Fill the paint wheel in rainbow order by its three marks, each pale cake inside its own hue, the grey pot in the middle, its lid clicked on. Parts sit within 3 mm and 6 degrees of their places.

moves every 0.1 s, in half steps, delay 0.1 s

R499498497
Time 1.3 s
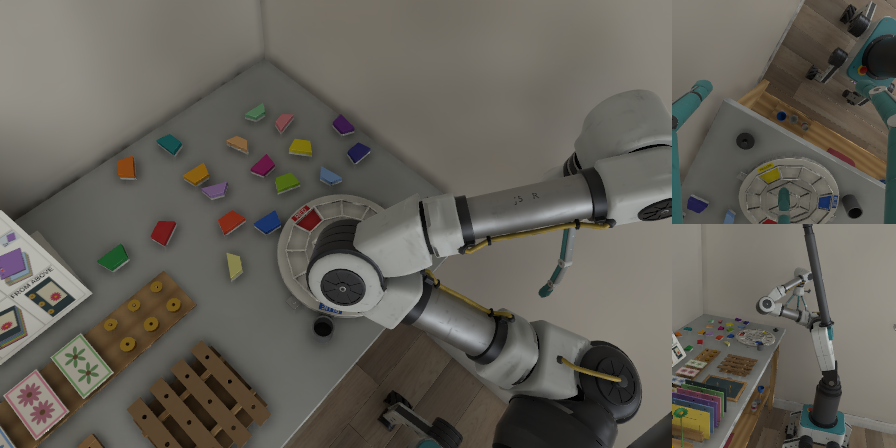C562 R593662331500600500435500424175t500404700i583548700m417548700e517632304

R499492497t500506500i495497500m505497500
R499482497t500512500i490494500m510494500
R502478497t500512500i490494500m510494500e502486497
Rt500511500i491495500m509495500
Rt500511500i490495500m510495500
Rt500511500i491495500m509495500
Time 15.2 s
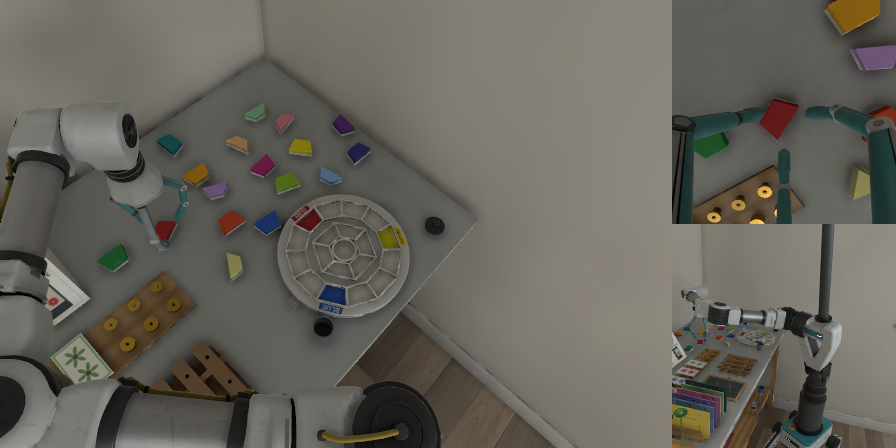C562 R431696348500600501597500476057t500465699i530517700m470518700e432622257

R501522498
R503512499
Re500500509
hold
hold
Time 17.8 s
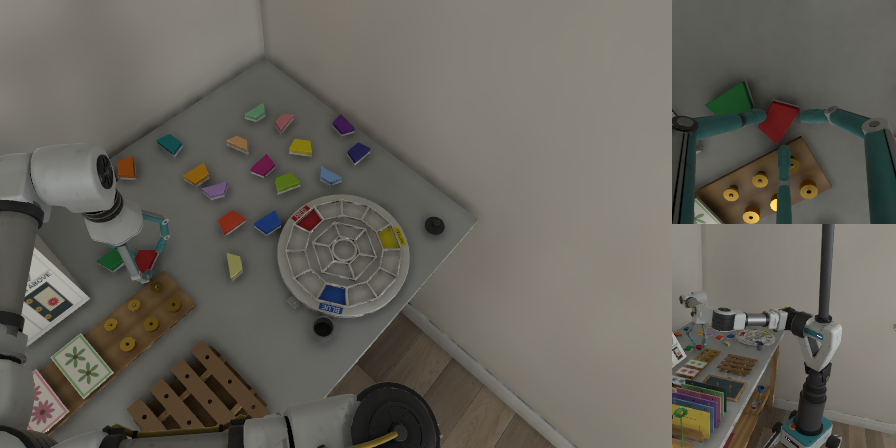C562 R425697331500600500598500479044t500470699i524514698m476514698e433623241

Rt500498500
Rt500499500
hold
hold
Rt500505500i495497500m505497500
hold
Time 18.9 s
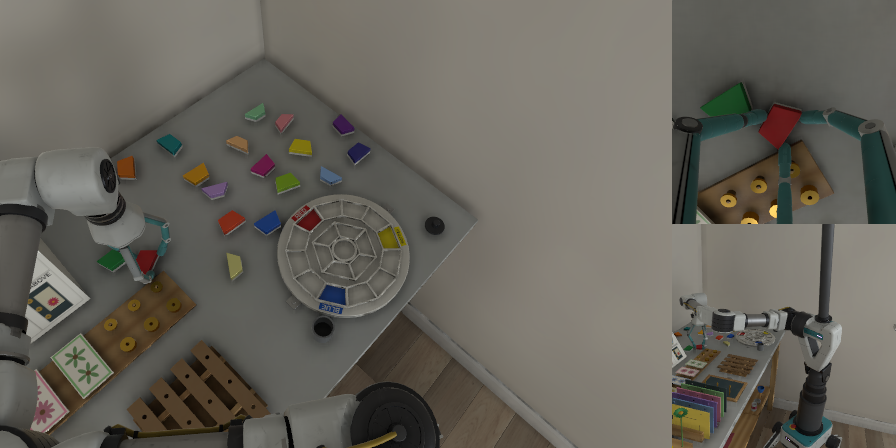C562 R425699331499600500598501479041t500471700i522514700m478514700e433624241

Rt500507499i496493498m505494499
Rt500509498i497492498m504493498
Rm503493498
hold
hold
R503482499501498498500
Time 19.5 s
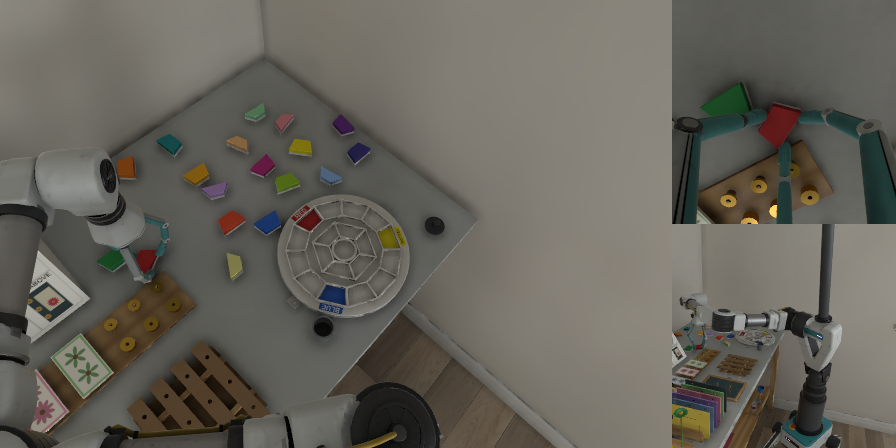C562 R425699331499600500598501479040t500471700i522513700m479513700e433624241

R505464498501494498500
R514444503501474498500
R530436508500452500500e504462514
R556440520500430500500e504456525
R580450529500414500500e504456534
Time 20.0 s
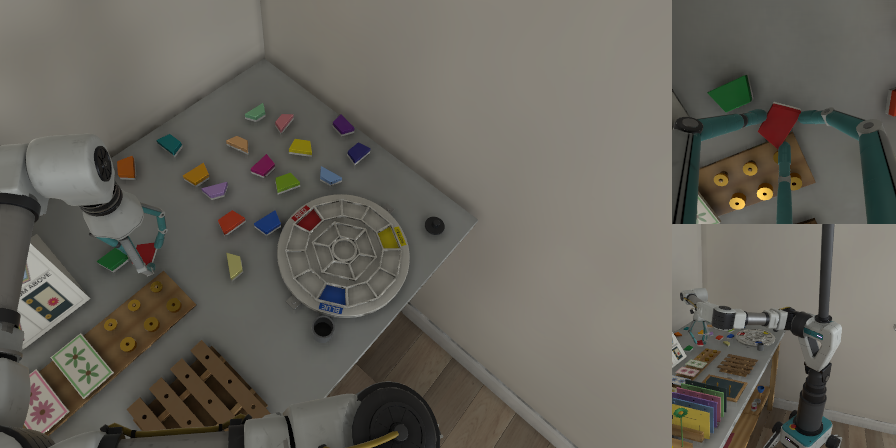C562 R427691332500600500600500496040t500471700i522513700m479513700e433620242

R600466535500406500500e503462543
R608482537500402500500e504466550
R611492539500400500500e506466556
R611496539500398500500e506468558
R611498539500398500500e509468567
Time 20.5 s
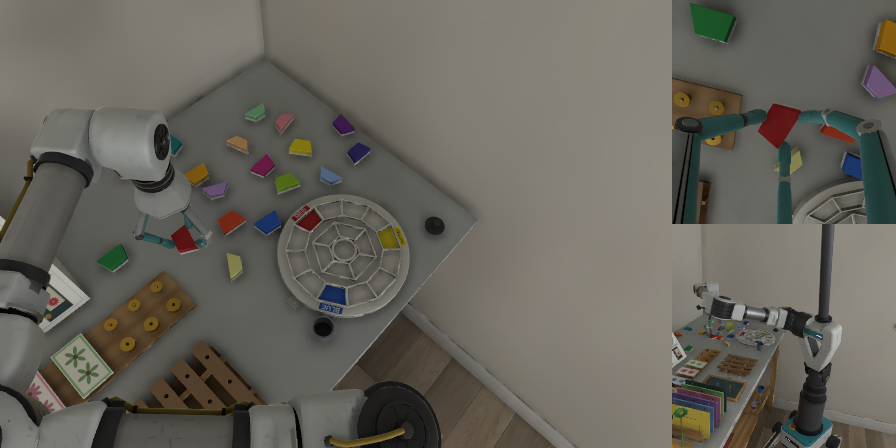C562 R450686341499600500576500565040t500471700i522513700m479513700e435609252

R611498539501400498500e514464574
R611498539501400498500
R611496539501400498500
R611496539500398500500
R611496539500398500500e534456587
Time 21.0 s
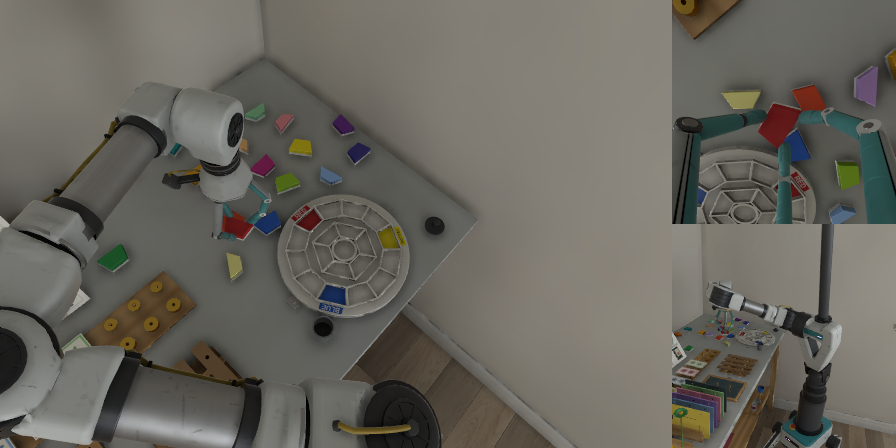C562 R473686349499600500513500599040t500471700i522513700m479513700e439600267

R611498539500400500500e539452586
R608498537501402498500e545454584
R600498535501410498500
R591500530501418498500
R573508525500432500500
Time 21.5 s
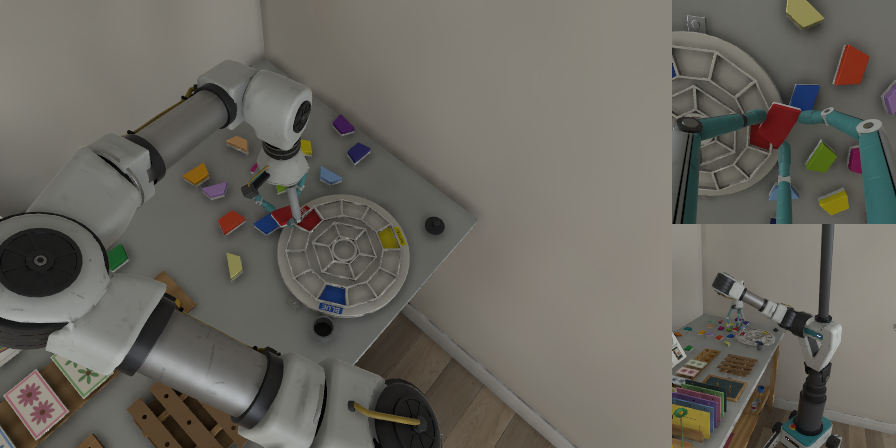C562 R492686356499600500453500588040t500471700i522513700m479513700e446591281

R557514518500444500500
R537518512500460500500
R522520505501476498500
R511514501501488498500
hold
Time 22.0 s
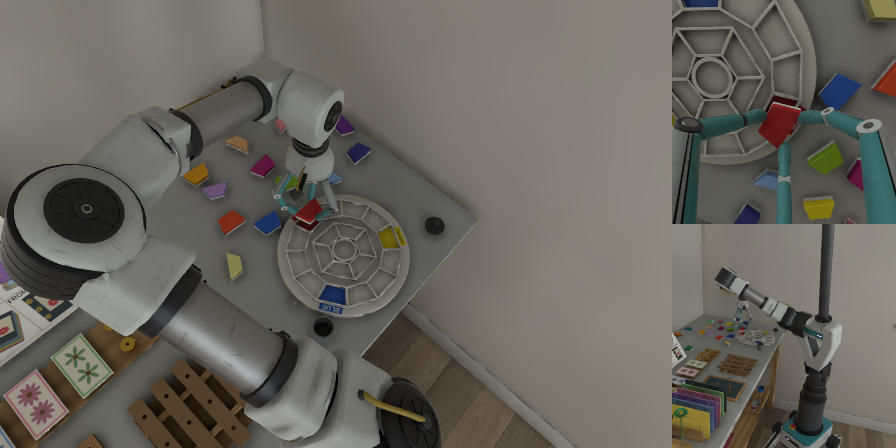C562 R502690360499600499426500568040t500471700i522513700m479513700e453587291

hold
hold
R502506497
R501514494
R501520494
R503518495
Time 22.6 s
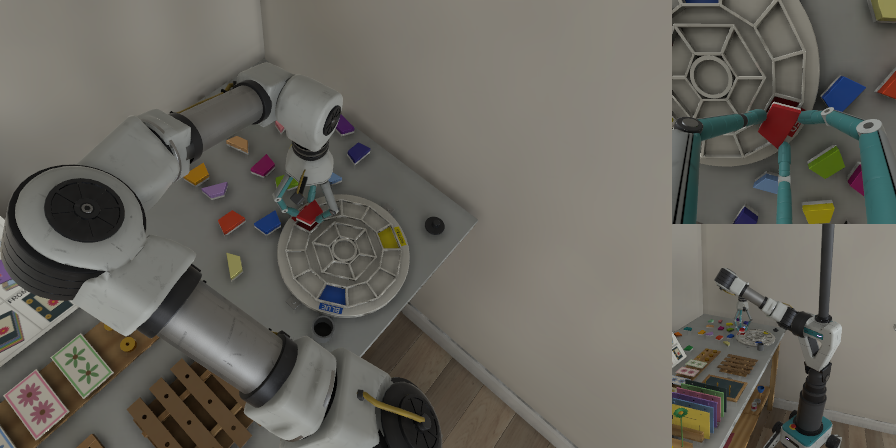C562 R502692359500600499426500567040t500471700i522513700m479513700e452588291

R502516497
R501512498
R501512498e503506511
R503510499e504502509
R503508499e504502509
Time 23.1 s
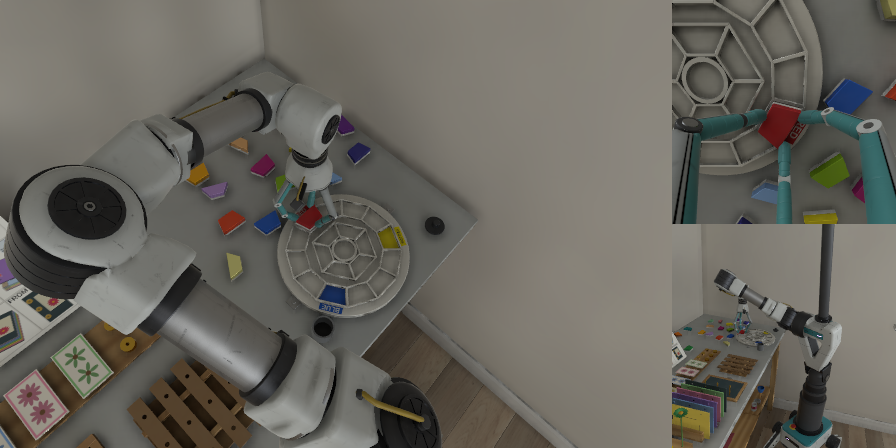C562 R502695359500600499426500567040t500471700i522513700m479513700e452589292

Re501506507
hold
hold
R503500499502500501500t500503500i499500500m500499500
Rt500501500i500500501m500500501
R503498499t500499500i501500500m499500500
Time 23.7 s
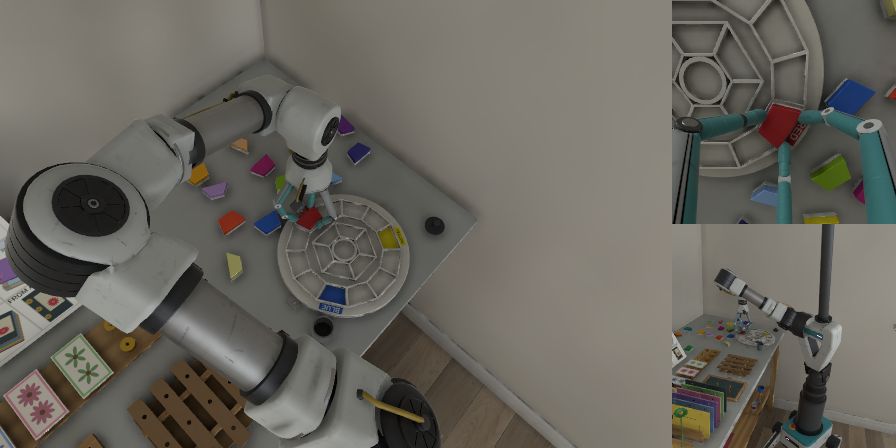C562 R502696359500600500426500567040t500471700i522513700m479513700e453589293

R501494498t500498500i502500500m498500500
R501478498i503500499m497501499
R497460496502496501500t500498500i503501500m497501500
R478444495502478501500t500494500i507504500m493504500
R450442491500456500500t500496499m494503500
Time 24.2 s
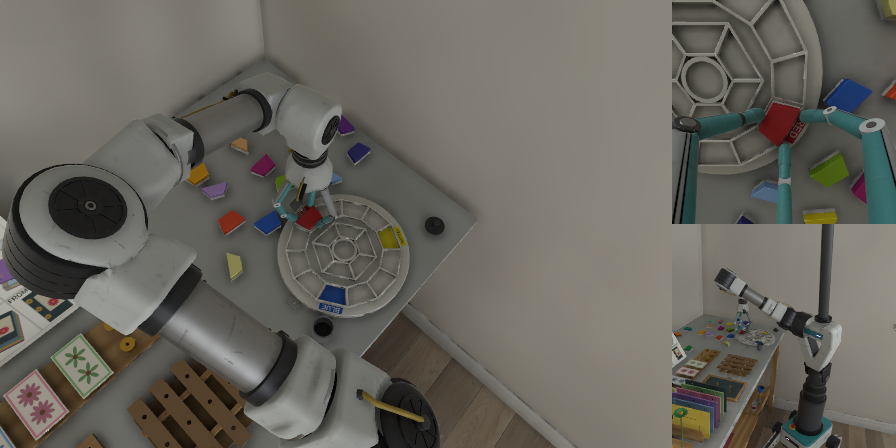C562 R502693359500600501425499566047t500467701i525514700m476515700e452587290

R415458489500436500500t500499499m495502500
R387476485500424500500e487482438
R376494484500418500500e486488442
R376502484499420502500e490492453
R391512483499428502500e489502466
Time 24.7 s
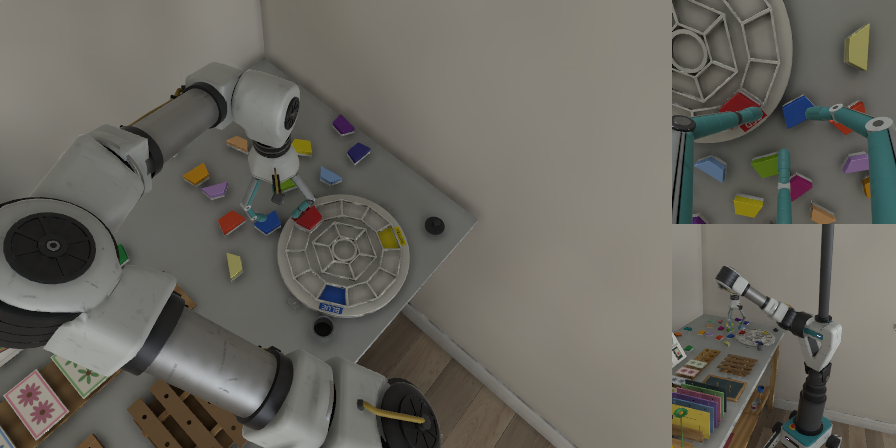C562 R484687357500600501404500529057t500465700i530518700m470518700e451583279

R405520486499436502500e491504479
R428528490500448500500
R451534493500458500500
R472532496500472500500
R488526498499482502500
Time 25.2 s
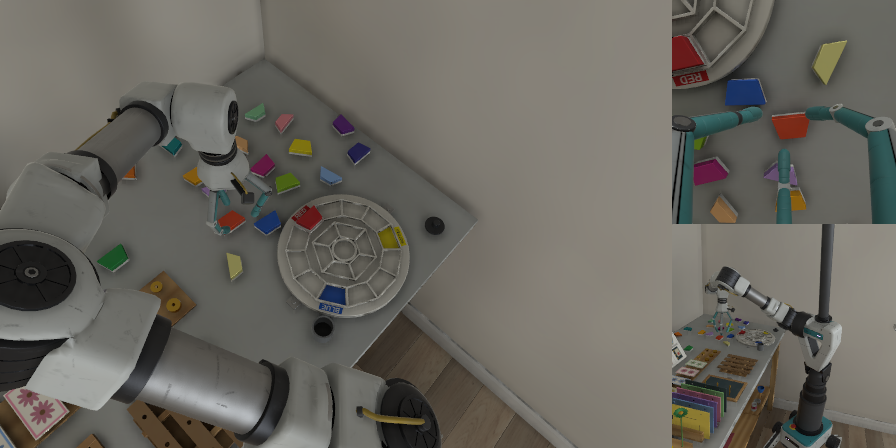C562 R464692355500600500402500482057t500465700i530518700m470518700e448584273

R499516497
R503506499
hold
hold
R502508497503500499500
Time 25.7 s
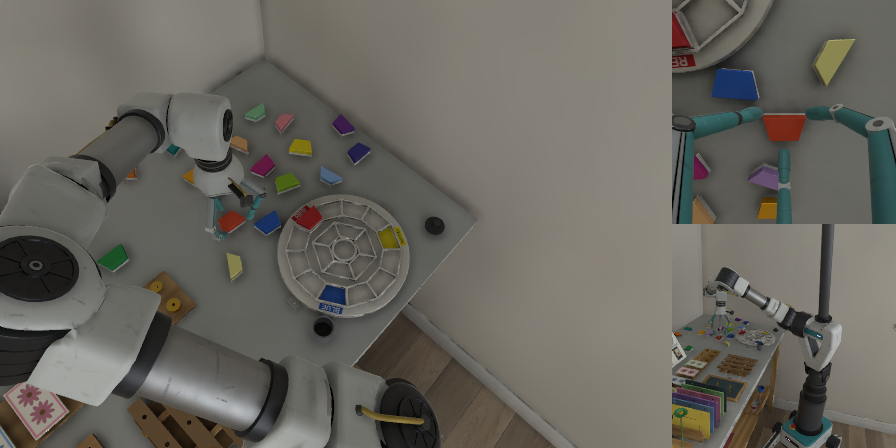C562 R463695354499600499403499477057t500465700i530518700m470518700e448584274

R503518495
R501524494
R502522497
R503514499
hold
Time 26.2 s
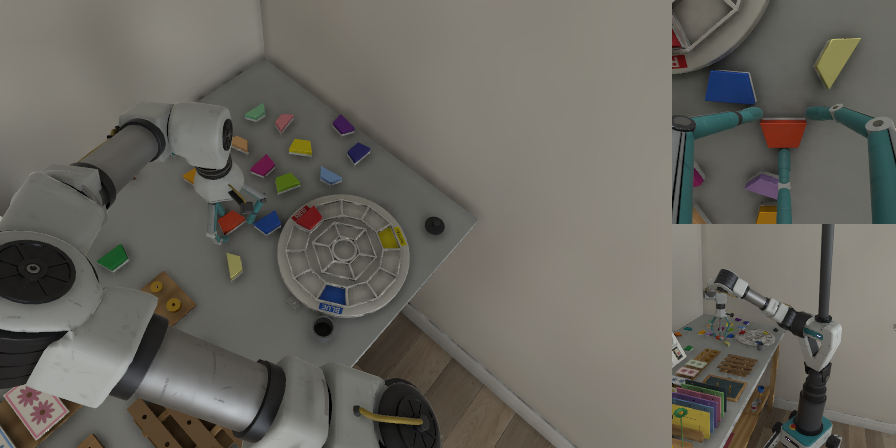C562 R463699354500600500403500477057t500465700i530518700m470518700e447586274

hold
hold
Rt500505500i495497500m505497500
hold
Rt500505500i495497500m505497500
Rt500505500i495497500m505497500
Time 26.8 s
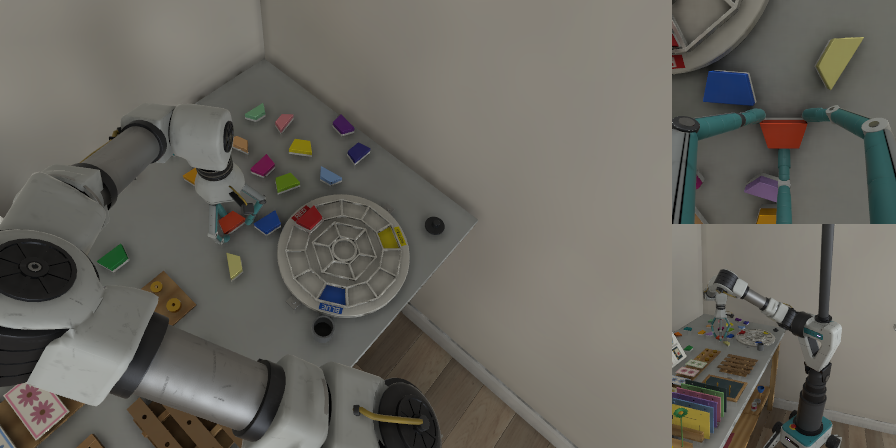C562 R463700354500600500403500477048t500469700i526515700m474515700e447587274

Rt500505500i495497500m505497500
Rt500505500i493497499m505496499
Rt500506499i492497498m507495498
Rt500506499i492498498
Rt500507499i492499498
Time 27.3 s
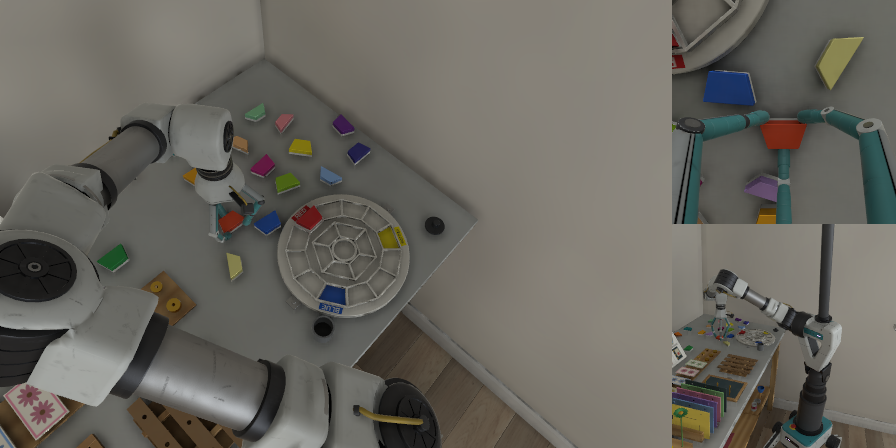C562 R463700354500600500403500477040t500475700i521511700m474515700e447586274

Ri493501498
hold
hold
R501482498500502500500
R503468499500506500500
